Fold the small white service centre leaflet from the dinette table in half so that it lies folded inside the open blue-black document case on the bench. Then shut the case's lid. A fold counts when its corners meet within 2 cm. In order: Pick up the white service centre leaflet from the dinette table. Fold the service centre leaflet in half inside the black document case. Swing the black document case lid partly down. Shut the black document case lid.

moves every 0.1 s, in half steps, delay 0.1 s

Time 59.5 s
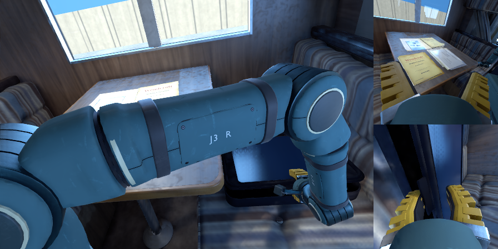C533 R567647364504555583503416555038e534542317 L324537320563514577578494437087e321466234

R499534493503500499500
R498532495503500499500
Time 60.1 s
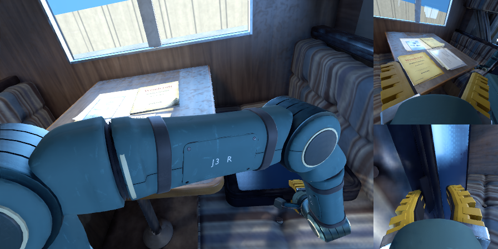C533 R567656363504553585503415553038e533553314 L324537320563514577578494437087e321466234

R500516500
R500508500
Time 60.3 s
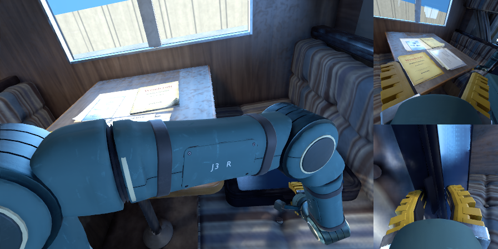C533 R567658363504553585503415553038e533554314 L324537320563514577578494437087e321466234

hold
hold
R499500481500500500506
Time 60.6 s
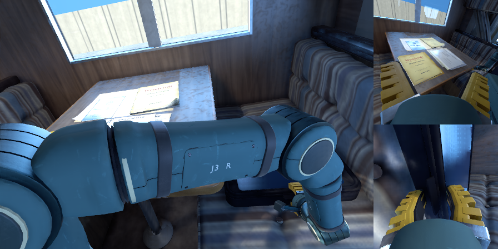C533 R567659363504553585503415553038e533555314 L324537320563513577578494437087e321466234

R497496464498500499515
R498480458494500499500
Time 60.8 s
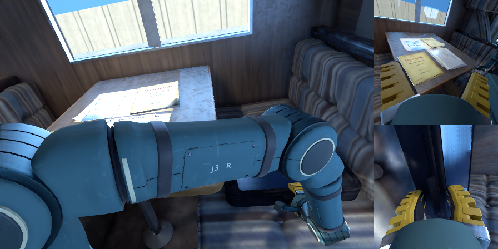C533 R567659360504553585503415553038e533554313 L324537320563514577578494437087e321467234

R499460465490500501527
R499438474483500502500
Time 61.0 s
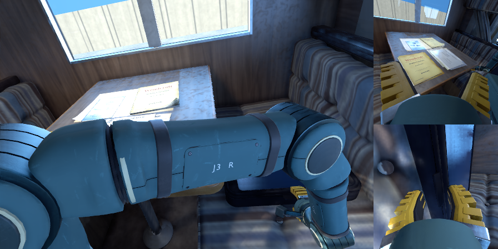C533 R567657357504555584502416555051e534552312 L324537320563513577578494437087e321467234

R500420484476500502509
R500414491474500501500
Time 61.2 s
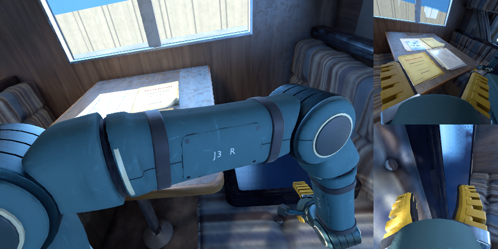C533 R567649353504561579503421561072e535536315 L324537320563513577578494437087e321467234

R499418493477500501504
R499436493481500501500
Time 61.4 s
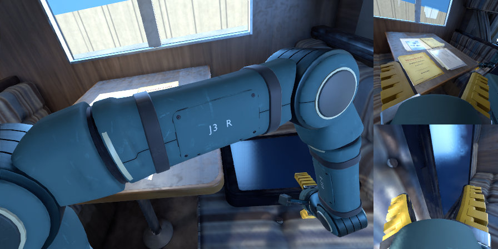C533 R566639352504568573503427568079e534524318 L324537320563513577578494437087e321466234

R499456497486498501500
R501478498
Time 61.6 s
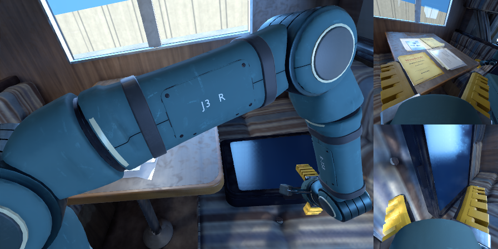C533 R566633351504573569504431573080e532518319 L324537320563513577578494437087e321467234

R500492500
hold
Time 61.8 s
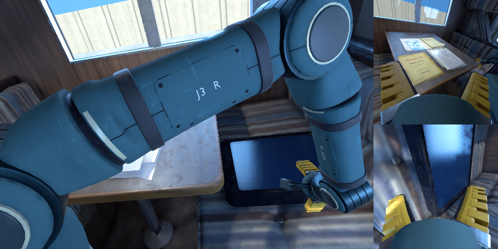C533 R566631351503574567503433574080e532517320 L324537320563513577578494437087e321467234

hold
hold
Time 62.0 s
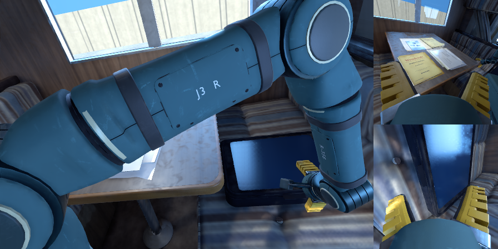C533 R566631351503574567503433574080e532517320 L324537320563513577578494437087e321467234

hold
hold
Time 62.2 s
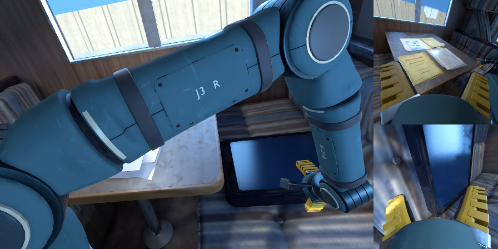C533 R566631351503574567503433574080e532517320 L324537320563513577578494437087e321467234

hold
hold
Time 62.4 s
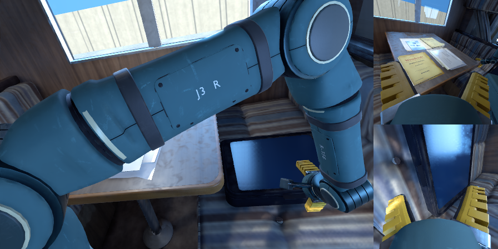C533 R566631351503574567503433574080e532517320 L324537320563514577578494437087e321466234

hold
hold
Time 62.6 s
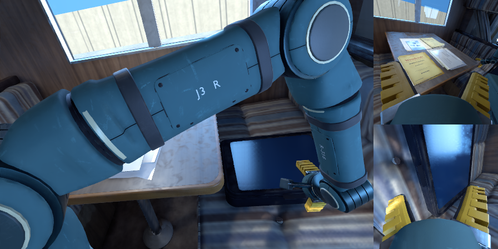C533 R566631351503574567503433574080e532517320 L324537320563513577578494437087e321466234

done
